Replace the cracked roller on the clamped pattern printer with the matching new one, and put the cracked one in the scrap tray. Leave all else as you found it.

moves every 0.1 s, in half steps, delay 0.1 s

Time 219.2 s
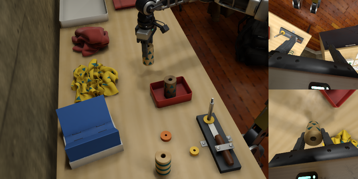C545 R505680484500600500464500407049e568632518 L616627363500600500547500412110e675587324

R551430425500484500500e497472490
R555432420500484500500e497468486
R556440418500482498500
R558450414500482498500
R560464410500482500500
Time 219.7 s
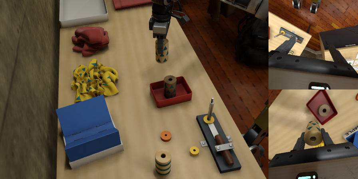C545 R520662463500600500479500402049e567625515 L616627363500600500547500412110e675587324

R561478406500480500500
R565488403500478498500e484476457
R567494401498478498500
R565496399498480500500
R565498401500480500500
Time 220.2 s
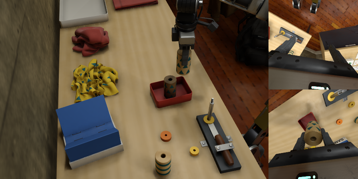C545 R538657437500600500498500400049e563619504 L616627363500600500547500412110e675587324

R565496401500478500500
R565496403498478498500e489476425
R556502416498482498500e491484433
R544508435500486500500e495492444
R528510459500492500500
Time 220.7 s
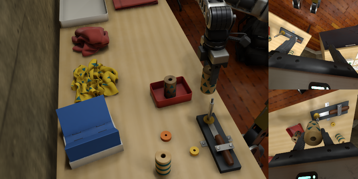C545 R555657412500600500517500401049e559614485 L616627363500600500547500412110e675587324

R512510479
R503508494498498500500
hold
hold
hold
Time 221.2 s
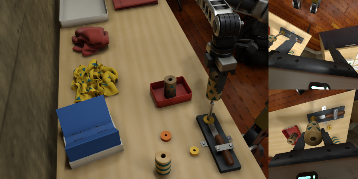C545 R557659408500600500520500402049e559614480 L616627363500600500547500412110e675588324

R500504500
R498510500
R498520500
R498526500
R500532500
R500536500
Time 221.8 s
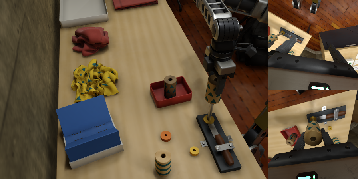C545 R557663408500600500520500402049e558616480 L616627363500600500547500412110e675588324

R500542500
R500546500
R500554500
R500558500
R500558500e496518496
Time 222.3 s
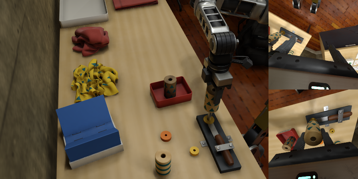C545 R557676408500600500520500402049e556622481 L616627363500600500547500412110e675588324

R500556500
R500546500
R500534500
R500518500
R500510500
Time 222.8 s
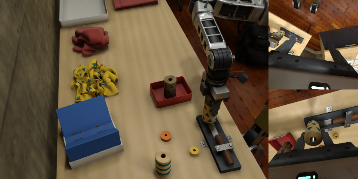C545 R557689408500600500520500402049e555627480 L616627363500600500547500412110e675587324

hold
hold
R500500500502500500519
hold
hold
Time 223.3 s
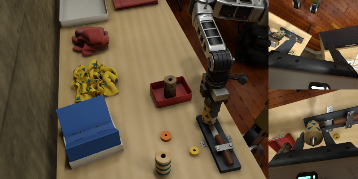C545 R557691408500600500520500402068e555628480 L616627363500600500547500412110e675587324

R500500500
R500498500
R500490500
R500476500
R500454500
R498436500
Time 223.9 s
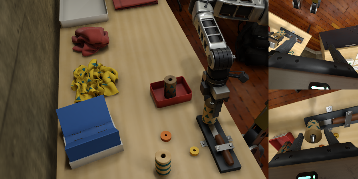C545 R557687408500600500520500402068e555627480 L616627363500600500547500412110e675587324

R490430497
R479438492
R454460484
R430486479500502500500
R409508473
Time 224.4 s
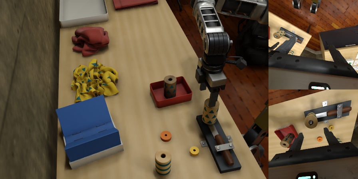C545 R550672406500600500519500402068e557621478 L616627363500600500547500412110e675587324

R399524470500502500500e497516448
R401540469e498524442
R407554473498502502500e498532438
R423570477e501540446
R440580482500502502500
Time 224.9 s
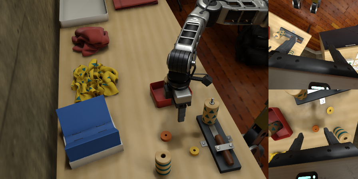C545 R524681398501600500517500401068e556626464 L616627363500600500547500412110e675587324

R459582488
R477574492
R490556497
R498536498
R500516500
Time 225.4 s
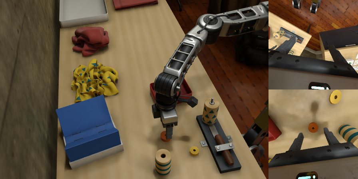C545 R517700395500600500517500401068e557637454 L616627363500600500547500412110e675587324

hold
hold
R500510500500500500490
R500524500
R500536500
R500540500
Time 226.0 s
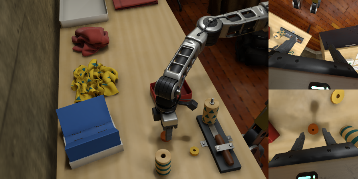C545 R517704395500600500517500401058e557640454 L616627363500600500547500412110e675587324

R500534500
R500522500
R500512500
hold
hold
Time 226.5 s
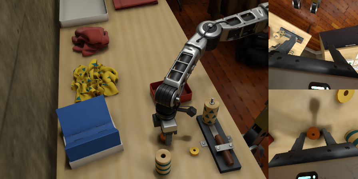C545 R517711395500600500517500401058e558644453 L616627363500600500547500412110e675587324

hold
R500498500500500500460
R500498500500500500460
R500500500500500500460
hold
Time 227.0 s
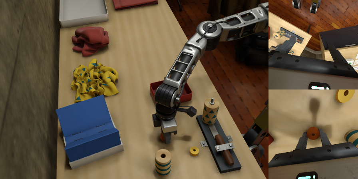C545 R517711395500600500517500401039e558643453 L616627363500600500547500412110e675587324

R500494500
R500484500
R504466502
R510444503
R515422505
R521408506
